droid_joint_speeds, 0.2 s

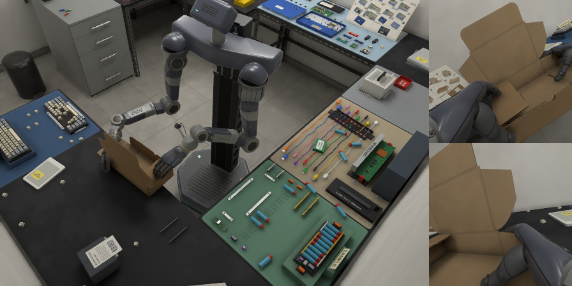R joints 42 12 -18 77 78 -57 -28, 555 -215 807, 32 79 -53, 93 -18 31, 96, tips 22 -11 123, 21 105 124, 4 105 125, -12 106 122, -28 104 102. L joints 27 9 -57 112 -4 -60 26, 478 6 855, 28 -26 -92, -93 18 -33, 87, tips 15 4 124, 21 -96 126, 3 -100 125, -12 -97 122, -27 -95 107. Torso joints 530. Base. Camera 1137 667 2075, -57 -34 -75, -54 84 3

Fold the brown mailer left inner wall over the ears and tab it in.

[0.00, 0.00, 0.00, 0.00, 0.00, 0.00, 0.00, 0.00, 0.006, 0.003, 0.000, 0.006, 0.006, -0.002, 0.000, 0.000, 0.000, 0.000, 0.000, 0.000, 0.000, 0.000, 0.000, 0.00, 0.00, 0.00, 0.00, 0.00, 0.00, 0.00, 0.25, -0.005, -0.006, 0.003, 0.000, 0.000, 0.000, 0.002, 0.011, 0.000, 0.000, 0.000, 0.000, 0.000, 0.000, 0.000, 0.000, 0.000, 0.000, 0.00]
